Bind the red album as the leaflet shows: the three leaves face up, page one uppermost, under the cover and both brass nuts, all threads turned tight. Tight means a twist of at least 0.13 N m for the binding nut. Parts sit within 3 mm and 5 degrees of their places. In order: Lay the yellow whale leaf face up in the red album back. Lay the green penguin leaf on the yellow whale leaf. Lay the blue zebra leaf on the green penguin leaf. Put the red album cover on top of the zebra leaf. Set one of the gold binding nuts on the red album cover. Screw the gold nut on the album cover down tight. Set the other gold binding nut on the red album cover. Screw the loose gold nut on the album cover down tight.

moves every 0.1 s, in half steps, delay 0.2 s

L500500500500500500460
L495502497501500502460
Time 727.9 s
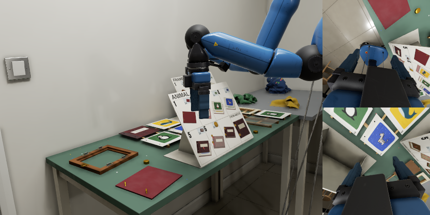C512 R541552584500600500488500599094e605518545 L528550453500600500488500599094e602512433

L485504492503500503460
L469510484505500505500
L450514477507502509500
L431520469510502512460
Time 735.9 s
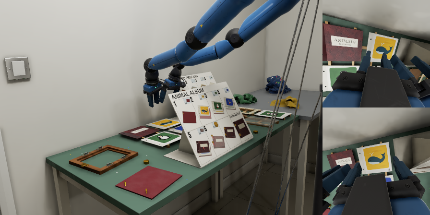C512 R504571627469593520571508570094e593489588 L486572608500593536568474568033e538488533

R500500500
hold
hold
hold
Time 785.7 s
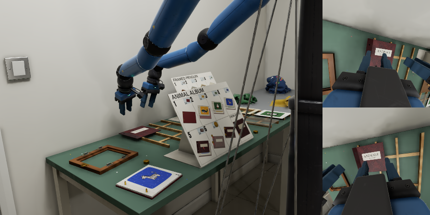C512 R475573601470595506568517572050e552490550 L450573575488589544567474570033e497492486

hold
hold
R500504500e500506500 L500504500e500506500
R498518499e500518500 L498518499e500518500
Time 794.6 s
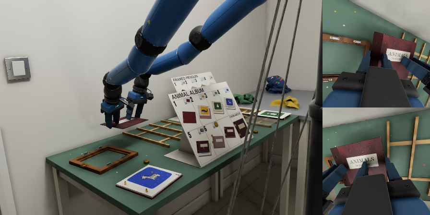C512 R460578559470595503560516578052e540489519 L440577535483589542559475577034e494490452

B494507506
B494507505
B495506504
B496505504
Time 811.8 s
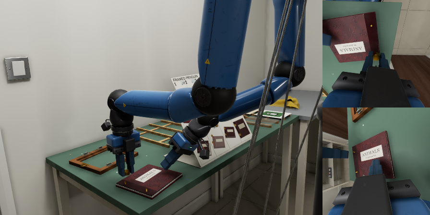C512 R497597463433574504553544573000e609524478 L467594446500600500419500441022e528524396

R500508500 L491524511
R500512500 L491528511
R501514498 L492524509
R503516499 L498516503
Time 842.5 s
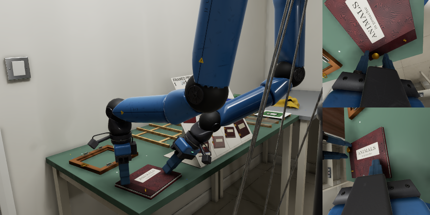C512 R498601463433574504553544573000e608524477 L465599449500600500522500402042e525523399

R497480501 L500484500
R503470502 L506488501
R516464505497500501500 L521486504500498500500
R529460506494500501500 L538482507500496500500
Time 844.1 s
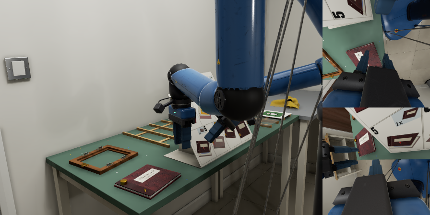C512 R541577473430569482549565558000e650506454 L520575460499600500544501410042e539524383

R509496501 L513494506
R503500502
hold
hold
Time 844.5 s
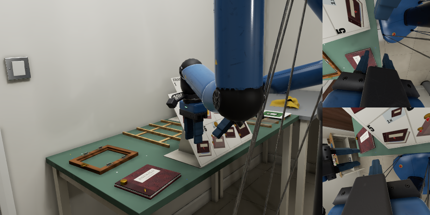C512 R544575474430568480548567557000e647505444 L524574461500600500545500411042e538524383

hold
hold
L501500498
L503500499
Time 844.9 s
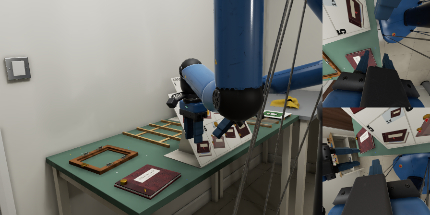C512 R544575474430568480548567557000e647505444 L524574461500600500545500411042e538524383

hold
hold
hold
B500499499
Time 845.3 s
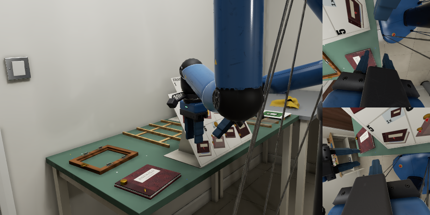C512 R544575474430568480548567557000e647505444 L524574461500600500545500411042e538524383

B499494496
B498488492
B497482488
B496476483
B495470480
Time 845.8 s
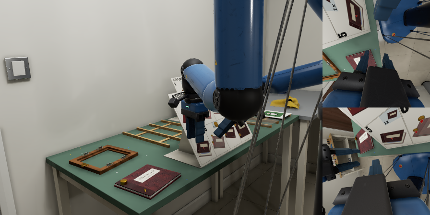C512 R548575478429568482550566556000e651505446 L528574466501600500543500410042e541524388

B494465477
B493461473
B492458471
B492455469
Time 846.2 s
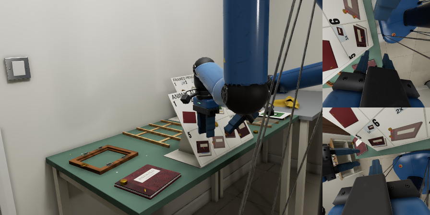C512 R564575491428568487554567552000e664505452 L543574481501600500537500407042e550524402

B492453467
L502498501 B491452467
B491451467
B491451466
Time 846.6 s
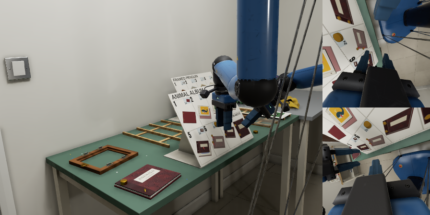C512 R584575505427568493558567547000e682505458 L562574497500600500528500404042e564524419

B492453467
B492455469
B492457471
B493461473
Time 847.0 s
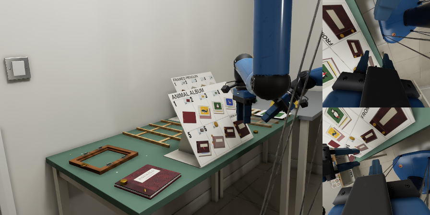C512 R612575521427568501563567540000e701505463 L589574515500600500517500401042e579524436

B494465476
B495470479
B496475483
B497481487
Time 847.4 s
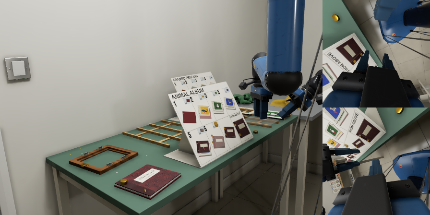C512 R629575529427568506565567536000e715505465 L606574525500600500510500401042e592524448

B498487491
B499493495
hold
hold
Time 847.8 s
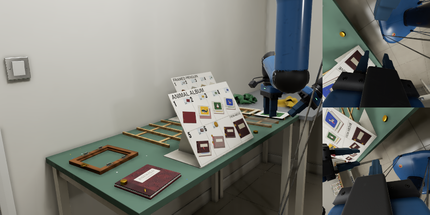C512 R639575533427568509566567533000e721505466 L615574530500600500507500400042e598524452

hold
L500500500
hold
hold
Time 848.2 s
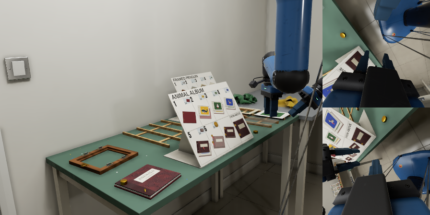C512 R638575533427568509567567533000e721505466 L615574529500600500507500400042e598524452

L502506510500494500500
L501514522500486500500
L502524541500474500500
L503534559500464500500
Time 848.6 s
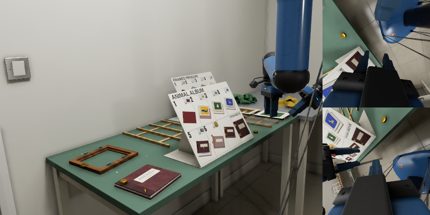C512 R639575533427568509567567533000e721505466 L615575531500600500510500401042e598524454

L502544575500452500500
L503552587500444500500
L500556593500440500500
L494556590502440500500
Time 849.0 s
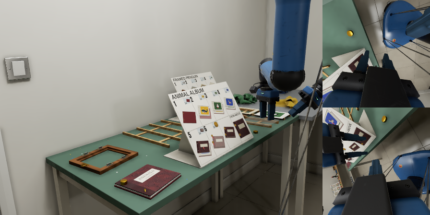C512 R639575533427568509567567533000e721505466 L616584545500600499540499409042e601523470

L492548578502446500500
L492538564502456500500
L493526545502468500500
L496516528502480500500
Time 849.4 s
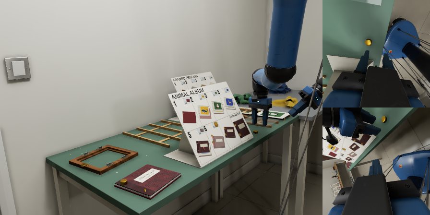C512 R639575533427568509567567533000e721505466 L614596565500600499577499436042e603519489

L498508514
hold
L500498500500500500500
hold
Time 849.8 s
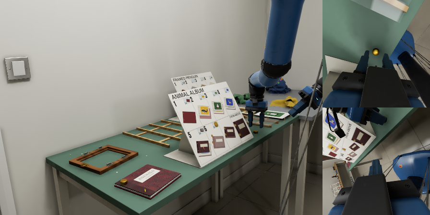C512 R639575533427568509567567533000e721505466 L614599569500600500583500443042e603517493

L500500500
L500508498
L500516498
L500524500
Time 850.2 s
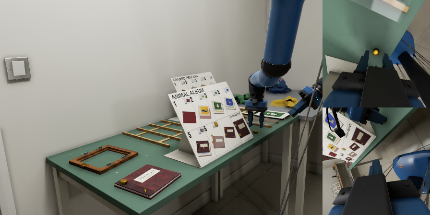C512 R639575533427568509567567533000e721505466 L614599569500600500583500444042e604517493

L500530498
L500524498
L500514500
hold
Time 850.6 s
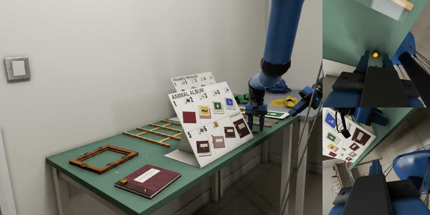C512 R639575533427568509567567533000e721505466 L614605569500600500583500444042e604516496

hold
L500500500500500500460
L500500500500500500460
L500500500500500500460
hold
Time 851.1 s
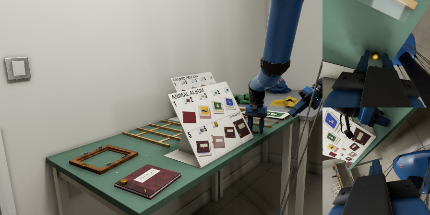C512 R639575533427568509567567533000e721505466 L614606569500600500583500444042e604515496

L500500500500500500472
hold
hold
hold
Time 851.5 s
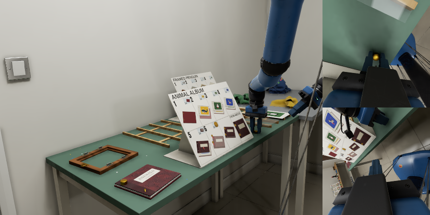C512 R639575533427568509567567533000e721505466 L614606569500600500583500444022e604515496

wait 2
L500492500
L500484500
L500470498500496500500
L502456500500488500500
L508442503500472500500
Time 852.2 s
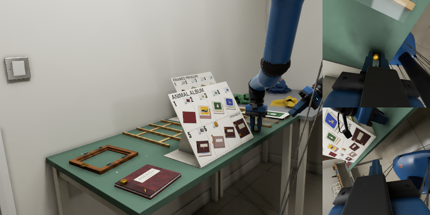C512 R639575533427568509567567533000e721505466 L614602569500600500583500445022e604516494

L514432504500454500500
L519424507500434500500
L523420508498418500500
L525418508498410500500
